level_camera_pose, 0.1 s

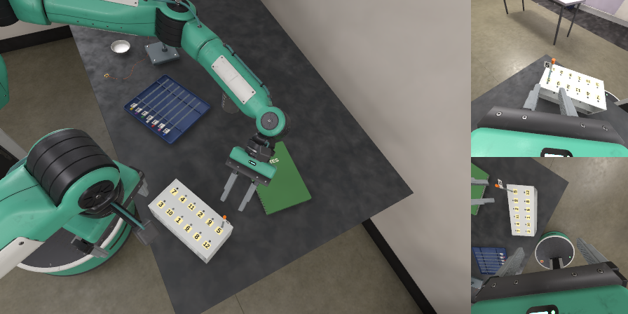R -149 512 132, 0 100 0, -42 0 -91, 110. L 60 658 222, -39 58 -72, -88 -1 47, 38. Camera 807, 9 88 46, 100 -10 0
R463628283500600500458500409110 L515665306461558428412499547038

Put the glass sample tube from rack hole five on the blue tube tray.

L516665304460557428413500549038
